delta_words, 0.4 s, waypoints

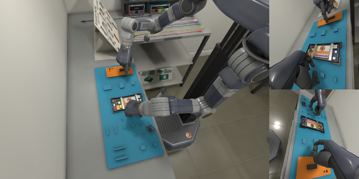R -10 644 619, 5 98 19, -27 19 -94, 0, tips 33 78 94, 28 109 121, 5 40 64, -10 37 59, -22 38 55. L 37 681 327, 3 100 -1, 84 -2 -55, 4, tips 18 -33 107, 18 -61 108, 6 -43 74, -10 -40 66, -21 -39 59. Base. Camera 1518, 4 82 57, 100 -5 0

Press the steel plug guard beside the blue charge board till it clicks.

R right 13 down 1 near 27t500500500i500501500m500499500r500500500l500500501 L left 6 up 3 near 30 cw 18 open 1t500500500i500500500m500500500r500500500l500500500 B500500500
